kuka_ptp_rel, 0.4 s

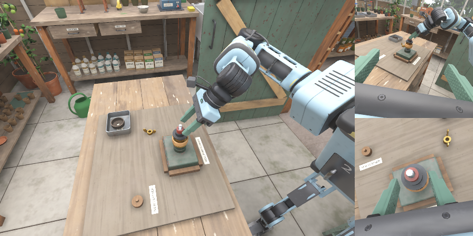R joints 2 102 41 129 -108 78 71, 479 -412 174, 56 -20 -80, -36 -93 -2, 50. L joints 68 29 -7 131 -81 69 -12, 413 92 293, 15 -99 -7, -99 -15 0, 110. Torso joints 379. Base. Camera 677 -74 604, -31 -63 -71, -90 44 1

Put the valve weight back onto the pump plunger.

R: PTP_REL {A1 5.04, A2 -5.39, A3 0.37, A4 -10.10, A5 10.31, A6 8.95, A7 -13.25}
L: PTP_REL {A1 -0.03, A2 -0.01, A3 0.02, A4 -0.14, A5 0.06, A6 0.02, A7 -0.14}
